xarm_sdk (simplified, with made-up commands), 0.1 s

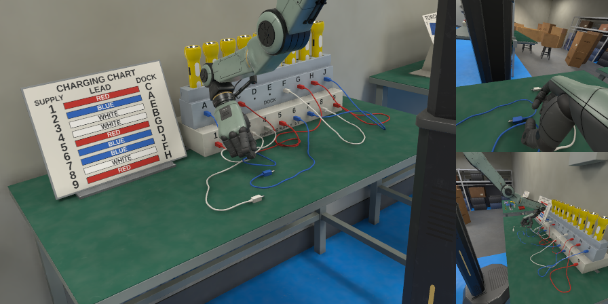R 453 -92 61, -34 -23 -91, -56 83 0, 12, tips 22 34 129, 23 78 131, 8 52 89, -13 48 79. Base. Camera -315 828 599, 63 -67 -40, -75 -66 -7
arm.set_servo_cartesian([452.8, -92.3, 60.8, 179.8, -24.3, -145.6])
arm.set_gripper_position(90)
arm.move_thumb(21.7, 33.9, 129.1)
arm.move_index(23.2, 78.0, 130.5)
arm.move_middle(8.4, 52.4, 88.9)
arm.move_ring(-13.5, 48.1, 79.4)
base.move(0.0, 0.0, 0.0)

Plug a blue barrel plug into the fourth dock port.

arm.set_servo_cartesian([448.6, -88.6, 51.5, 180.1, -24.9, -126.9])
arm.move_thumb(21.7, 34.0, 129.1)
arm.move_index(23.0, 77.9, 130.5)
arm.move_middle(8.4, 52.4, 89.1)
arm.move_ring(-13.5, 48.1, 79.5)
